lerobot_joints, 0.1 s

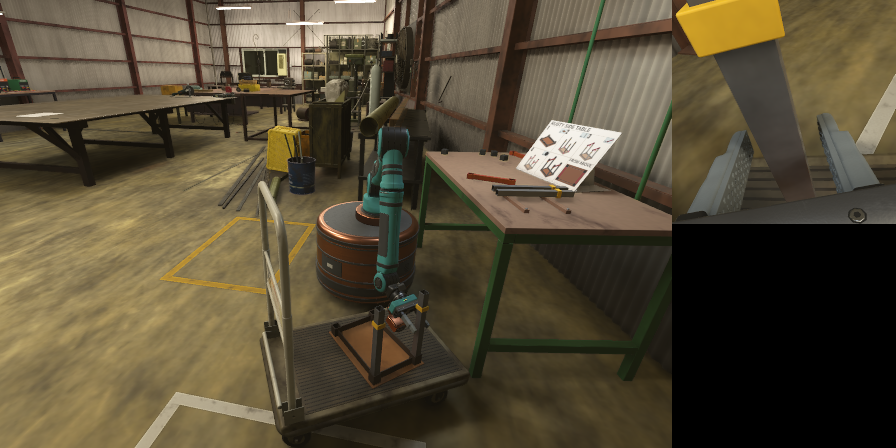R joints 92 52 115 144 60 8, 139 -848 362, 47 -81 -34, -86 -50 0, 50. Base. Camera -163 -1858 1214, -1 91 -40, 100 1 1
{"j1.pos": 92.3, "j2.pos": 52.4, "j3.pos": 114.7, "j4.pos": 144.1, "j5.pos": 59.6, "j6.pos": 7.9, "grip.pos": 46, "forward.pos": 0.0, "left.pos": 0.0, "turn_left.pos": 0.0}

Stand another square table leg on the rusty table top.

{"j1.pos": 92.4, "j2.pos": 52.4, "j3.pos": 114.8, "j4.pos": 144.1, "j5.pos": 59.7, "j6.pos": 7.8, "grip.pos": 50, "forward.pos": 0.0, "left.pos": 0.2, "turn_left.pos": 0.0}
